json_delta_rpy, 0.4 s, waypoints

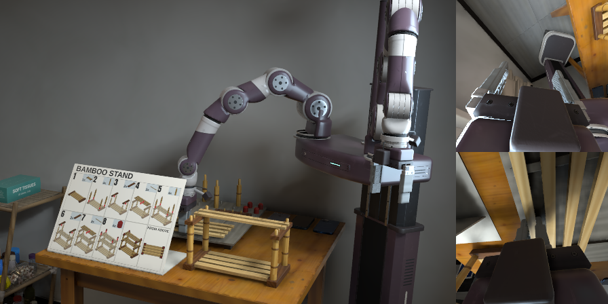R 478 -323 48, 2 1 -100, -70 -72 -2, 17. L 194 353 332, 1 1 -100, 1 -100 -1, 94. Base. Camera 1201 1410 695, -44 -87 -19, -89 44 5

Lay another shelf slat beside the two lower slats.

{"right": {"position": {"x": -0.1, "y": 0.3, "z": 18.6}, "rotation": {"roll": 0.1, "pitch": 0.0, "yaw": 0.0}, "grip": 0.00}, "left": {"position": {"x": -0.1, "y": -0.1, "z": 0.1}, "rotation": {"roll": -0.1, "pitch": 0.0, "yaw": 0.0}}, "base": {"forward": -0.1, "left": 0.0, "turn_left": 0.0}}
